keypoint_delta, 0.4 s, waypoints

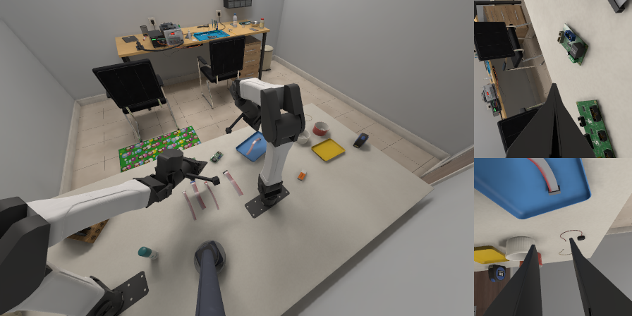R 87 524 593, 53 79 32, -54 2 84, 32. L -131 531 385, 22 50 84, -30 85 -43, 0. Camera 638, 0 79 61, 100 0 0

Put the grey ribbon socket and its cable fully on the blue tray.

done
